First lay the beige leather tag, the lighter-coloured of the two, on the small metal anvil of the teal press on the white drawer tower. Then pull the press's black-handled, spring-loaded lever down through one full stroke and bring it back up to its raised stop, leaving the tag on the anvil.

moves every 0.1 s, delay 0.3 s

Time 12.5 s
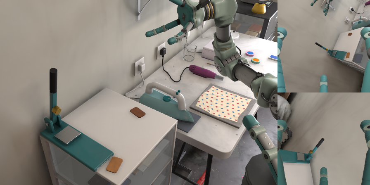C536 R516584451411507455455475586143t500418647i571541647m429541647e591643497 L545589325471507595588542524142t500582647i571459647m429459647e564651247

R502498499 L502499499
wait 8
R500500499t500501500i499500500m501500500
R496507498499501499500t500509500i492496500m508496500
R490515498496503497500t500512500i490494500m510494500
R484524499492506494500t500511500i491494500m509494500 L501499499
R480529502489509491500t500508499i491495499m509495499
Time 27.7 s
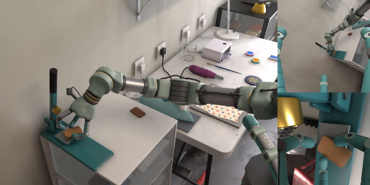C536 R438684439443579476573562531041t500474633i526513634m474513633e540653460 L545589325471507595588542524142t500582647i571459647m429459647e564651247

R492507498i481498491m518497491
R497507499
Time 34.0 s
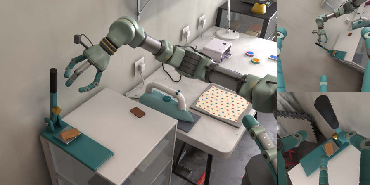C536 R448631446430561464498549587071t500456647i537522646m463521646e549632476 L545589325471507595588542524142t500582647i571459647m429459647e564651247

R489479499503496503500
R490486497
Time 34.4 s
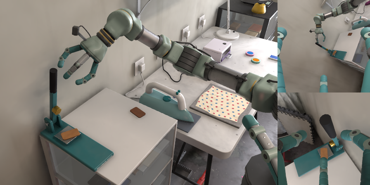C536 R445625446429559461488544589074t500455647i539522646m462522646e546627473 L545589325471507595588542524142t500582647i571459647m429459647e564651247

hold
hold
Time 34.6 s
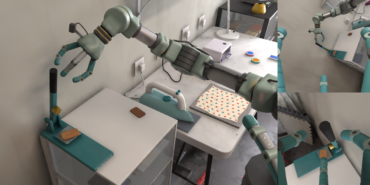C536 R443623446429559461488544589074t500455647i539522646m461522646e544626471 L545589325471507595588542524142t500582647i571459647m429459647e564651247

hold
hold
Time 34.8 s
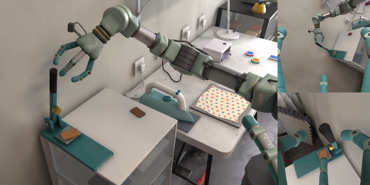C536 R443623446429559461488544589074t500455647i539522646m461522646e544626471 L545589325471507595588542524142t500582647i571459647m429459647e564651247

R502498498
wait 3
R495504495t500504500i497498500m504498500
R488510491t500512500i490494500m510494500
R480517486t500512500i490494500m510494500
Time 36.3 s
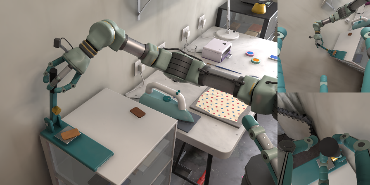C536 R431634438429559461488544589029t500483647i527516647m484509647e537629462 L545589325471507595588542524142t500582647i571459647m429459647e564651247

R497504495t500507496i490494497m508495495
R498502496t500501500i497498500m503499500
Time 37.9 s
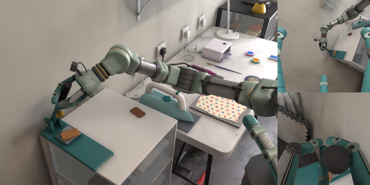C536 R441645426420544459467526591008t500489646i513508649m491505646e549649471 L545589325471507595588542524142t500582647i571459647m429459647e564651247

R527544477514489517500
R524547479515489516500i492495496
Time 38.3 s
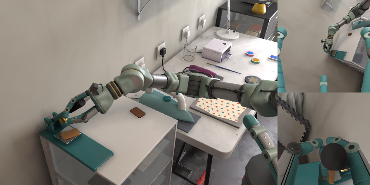C536 R451657419418533454452502588008t500489646i512508648m491505646e558658476 L545589325471507595588542524142t500582647i571459647m429459647e564651247

R516553485516489515500
R513552488516491513500i492494497
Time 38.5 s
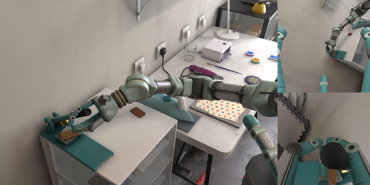C536 R453661417418531453448493585007t500489646i511507647m491505646e562661478 L545589325471507595588542524142t500582647i571459647m429459647e564651247

R510551491515492512500
R506547493514493510500i492493496
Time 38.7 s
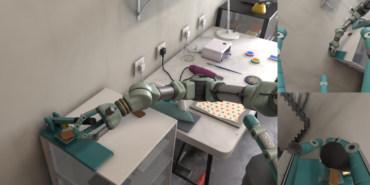C536 R456670415418527450444479580007t500489646i510507647m491505646e565663478 L545589325471507595588542524142t500582647i571459647m429459647e564651247

R504544495513494509500
R502540496512495507500i492492496
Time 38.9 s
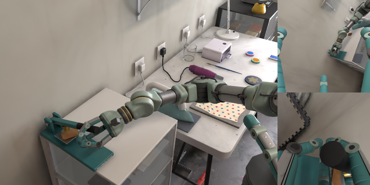C536 R457674414418526449443471576007t500489646i510507647m491505646e566665479 L545589325471507595588542524142t500582647i571459647m429459647e564651247

R502538497510496506500
R501533497507497504500i492493497
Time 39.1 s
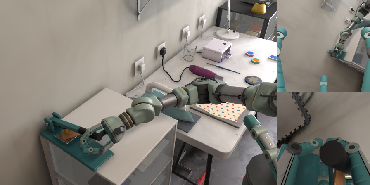C536 R458680414419525448442462572007t500489646i510507647m491505646e567665479 L545589325471507595588542524142t500582647i571459647m429459647e564651247

R501529498
R500525498
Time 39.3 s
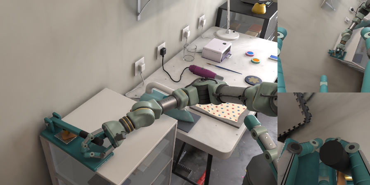C536 R458684413419525447442455568006t500489646i510506646m491505646e567666479 L545589325471507595588542524142t500582647i571459647m429459647e564651247

R500523498501500500500i491493496
Ri490493496
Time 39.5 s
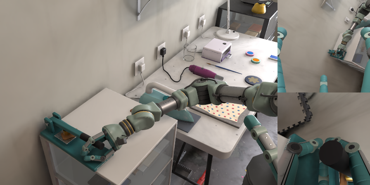C536 R458687413419525447442452565007t500489646i511506647m491505646e567666479 L545589325471507595588542524142t500582647i571459647m429459647e564651247

Ri488492495
hold
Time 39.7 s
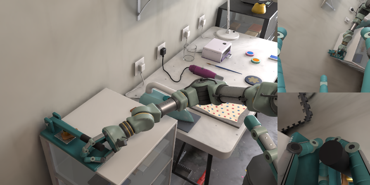C536 R458687413419525447442451565008t500489646i512506647m491505646e567666478 L546589325471507595588542524142t500582647i571459647m429459647e564651247

hold
Ri487491494
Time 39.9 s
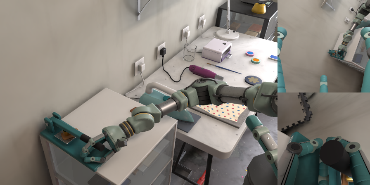C536 R458688413419525447442451565008t500489646i512506647m491505646e567666478 L546589325471507595588542524142t500582647i571459647m429459647e564651247

R501514498499501498500t500489501i495496496m492505501
R501503497497501497500t500478500i504502497m485509500
R501489497492503494500t500470499i514508498m478513500
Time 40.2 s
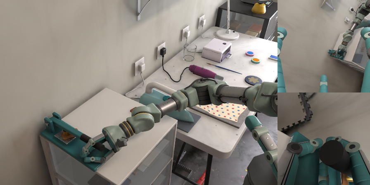C536 R458688413419525447442451565008t500489646i512506647m491505646e567666478 L546589325471507595588542524142t500582647i571459647m429459647e564651247

R500475497487505492500t500466497i524514499m470516499
R498466498484507489500t500481499i521512498m478512499
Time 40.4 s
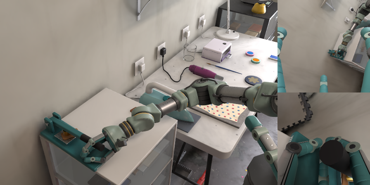C536 R458687413419526447442453566026t500476647i517509646m484510646e567666478 L545589325471507595588542524142t500582647i571459647m429459647e564651247

R497462499483508487500t500493501i515508498m489506500
R495460501482509486500t500502501i507502499
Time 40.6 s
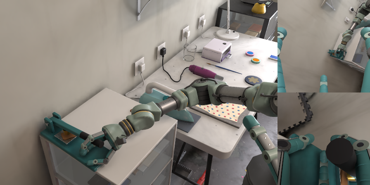C536 R458683414419526447441458570056t500461646i530517646m472517647e567666479 L545589325471507595588542524142t500582647i571459647m429459647e564651247

R493459503483510486500t500503501i501498501
R490458505483511486500i497495502
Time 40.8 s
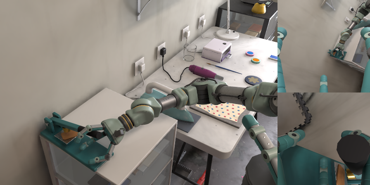C536 R457676414419527448442469575082t500452646i544527644m460523646e566665479 L545589325471507595588542524142t500582647i571459647m429459647e564651247

R486459506484511486500i493492503e479493488
R483460508485512485500i491490503
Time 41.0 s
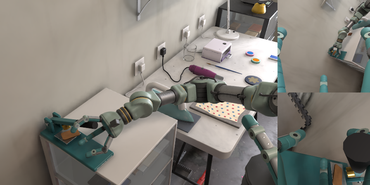C536 R456669415419529449443482580084t500454646i549530643m460523647e565663479 L545589325471507595588542524142t500582647i571459647m429459647e564651247

R481461510486512484500i489490503
R478462512487512483500i489490502
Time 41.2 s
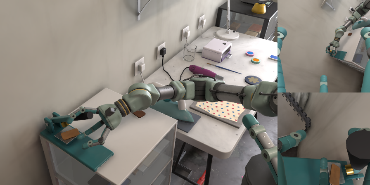C536 R453661418418532452448497586083t500454646i548529644m460523647e562661478 L545589325471507595588542524142t500582647i571459647m429459647e564651247

R476464514487512483500i489491502
R474466516488511483500i490492501
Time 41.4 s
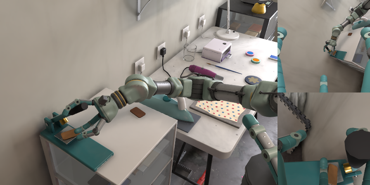C536 R449655420419536454454509588079t500455647i544526646m461523647e558659476 L545589325471507595588542524142t500582647i571459647m429459647e564651247

R473469517489511483500i492493501
R474473517491510484500i493494500
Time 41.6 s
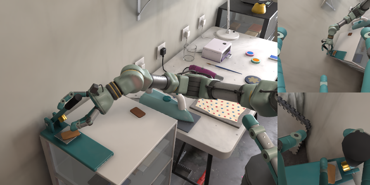C536 R445649423420540456461519590076t500455647i540523647m461523647e554654474 L545589325470507595588542524142t500582647i571459647m429459647e564651247

R476478515493509485500i495495500
R481482512495507488500i497496500
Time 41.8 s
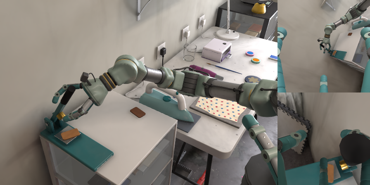C536 R442645426421544457466526590074t500455647i538521647m461523647e549650471 L545589325470507595588542524142t500582647i571459647m429459647e564651247

R485486508496505491500i498498500
R489489506497504493500i499498500
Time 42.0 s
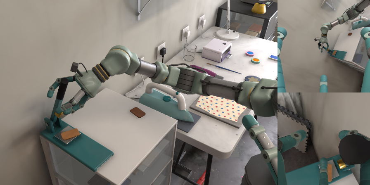C536 R437642429423549459473534590072t500455647i536520647m461523647e544644468 L545589325470507595588542524142t500582647i571459647m429459647e564651247

R490490506i500499500
R493487509499502496500i501499500
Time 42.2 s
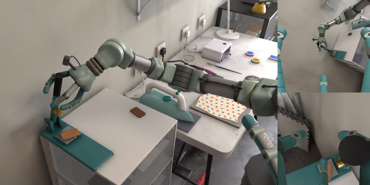C536 R434640431425552460478538590072t500454647i535519647m461523647e541640466 L545589325470507595588542524142t500582647i571459647m429459647e564651247

R496482513499502496500i502500499
R505476518499503495500i502500499
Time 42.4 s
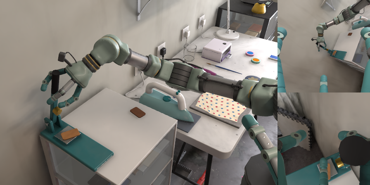C536 R432639433426554460481540590072t500454647i535520647m461523647e539638464 L545589325471507595588542524142t500582647i571459647m429459647e564651247

R516470524499504494500i503502500
R529465526499503495500i503503500
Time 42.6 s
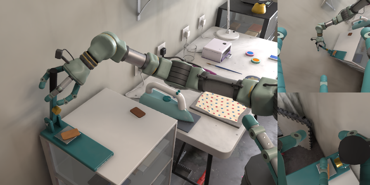C536 R431636435427556460483542589072t500454647i536519647m461523647e538635463 L545589325470507595588542524142t500582647i571459647m429459647e564651247

R541461525
R550461519
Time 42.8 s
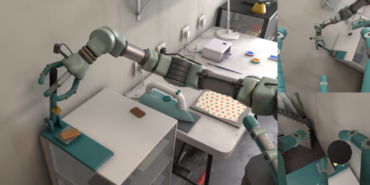C536 R432633438428557461485542589073t500454647i537520646m461523647e538631463 L545589325470507595588542524142t500582647i571459647m429459647e564651247

R557461511
R557465502e526495528
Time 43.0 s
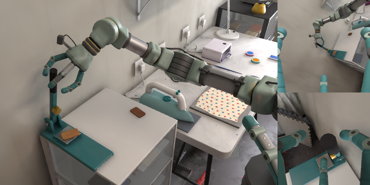C536 R438627442429559462488543589075t500454647i539522647m461523647e541628467 L545589325471507595588542524142t500582647i571459647m429459647e564651247

R553469494
R545476489
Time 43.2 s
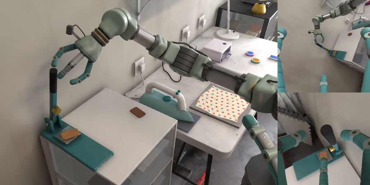C536 R448620445429559462488543589075t500454647i539522647m461523647e546626473 L545589325471507595588542524142t500582647i571459647m429459647e564651247

R536480488
R526486490
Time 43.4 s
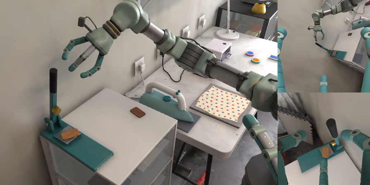C536 R457615445429559462488543589075t500454647i539522647m461523647e551626478 L545589325471507595588542524142t500582647i571459647m429459647e564651247

R516491493
hold
